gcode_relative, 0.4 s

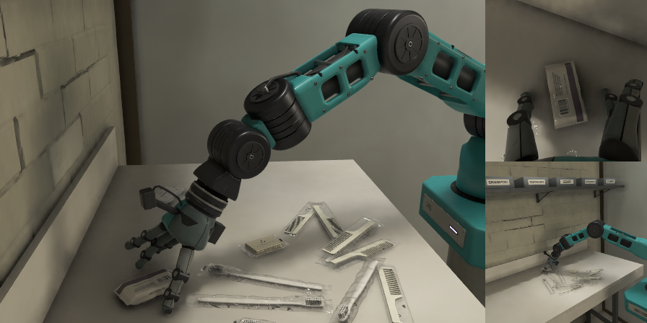R 707 317 17, 55 20 -81, 42 -91 6, 101, tips 0 -58 124, 19 83 111, 0 57 125, -19 85 110. Camera 628 964 416, -7 -94 -32, -100 8 0

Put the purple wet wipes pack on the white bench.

G91 G1 X-0.1 Y-0.1 Z10.0 A0.0 B0.0 C0.0 S104.2
M100 (thumb) 0.0 3.5 -0.5
M100 (middle) 0.0 -6.0 0.4
